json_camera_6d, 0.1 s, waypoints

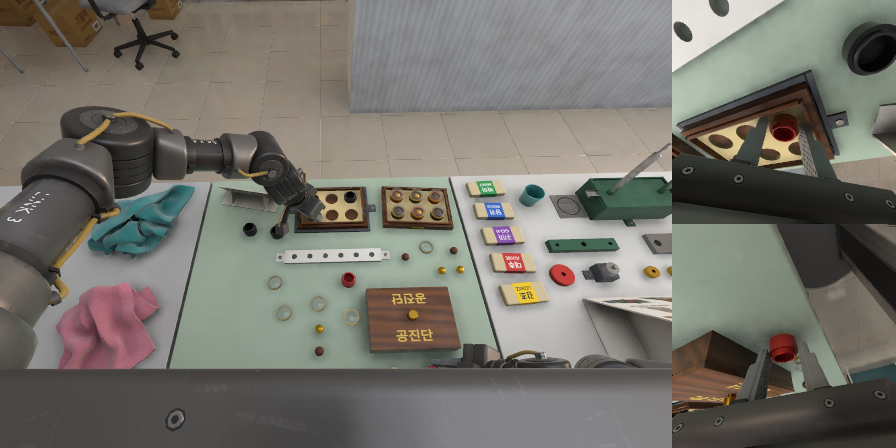R 208 309 626, -55 30 78, -26 82 -51, 34. L -67 -31 835, 20 26 94, -81 -50 31, 40. Base. Head 0 58. Camera 722, 0 -53 -85
{"right": {"position": [0.208, 0.309, 0.626], "rotation": [0.790, 0.487, 0.374, -0.264, 0.819, -0.509], "gripper": 0.034}, "left": {"position": [-0.067, -0.031, 0.835], "rotation": [-0.554, 0.825, -0.112, -0.807, -0.500, 0.314], "gripper": 0.040}, "base": [0.000, 0.000, 0.000], "head": [-0.001, 1.012]}

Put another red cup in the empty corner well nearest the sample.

{"right": {"position": [0.207, 0.292, 0.603], "rotation": [0.790, 0.486, 0.373, -0.264, 0.820, -0.508], "gripper": 0.032}, "left": {"position": [-0.075, -0.036, 0.819], "rotation": [-0.564, 0.819, -0.108, -0.800, -0.508, 0.320], "gripper": 0.040}, "base": [0.001, 0.000, 0.001], "head": [-0.004, 1.011]}
